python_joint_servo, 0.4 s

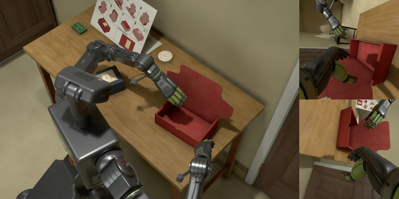R joints 39 84 -39 130 79 -42 -42, 436 -268 109, 60 -14 -79, 23 97 1, 50, tips 15 14 124, 21 79 125, 4 79 125, -12 80 122, -27 82 109. L joints 74 44 -64 118 77 -57 -40, 471 42 156, 60 -13 -79, 17 99 -3, 81, tips 15 1 124, 21 -95 125, 4 -95 125, -13 -96 122, -28 -95 107. Torso joints 326. Base. Camera -154 -780 1497, 31 52 -80, 85 -52 -1
right.servo_j([0.673, 1.464, -0.674, 2.271, 1.378, -0.737, -0.740])
right.gripper.move(0.050)
right.move_thumb(0.015, 0.014, 0.124)
right.move_index(0.021, 0.079, 0.125)
right.move_middle(0.004, 0.079, 0.125)
right.move_ring(-0.012, 0.080, 0.122)
right.move_little(-0.027, 0.082, 0.109)
left.servo_j([1.289, 0.763, -1.114, 2.063, 1.349, -0.995, -0.692])
left.gripper.move(0.081)
left.move_thumb(0.015, 0.001, 0.124)
left.move_index(0.021, -0.095, 0.125)
left.move_middle(0.004, -0.095, 0.125)
left.move_ring(-0.013, -0.096, 0.122)
left.move_little(-0.028, -0.095, 0.107)
torso.move(0.326)
base.move(0.000, 0.000, 0.000)

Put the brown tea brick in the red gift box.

right.servo_j([0.673, 1.463, -0.674, 2.270, 1.379, -0.738, -0.741])
right.gripper.move(0.049)
right.move_thumb(0.016, 0.014, 0.124)
right.move_index(0.021, 0.078, 0.125)
right.move_middle(0.004, 0.078, 0.125)
right.move_ring(-0.012, 0.080, 0.121)
left.servo_j([1.230, 1.089, -0.992, 2.241, 1.427, -0.957, -0.591])
left.gripper.move(0.082)
left.move_index(0.021, -0.096, 0.125)
left.move_ring(-0.013, -0.095, 0.122)
left.move_little(-0.028, -0.097, 0.106)
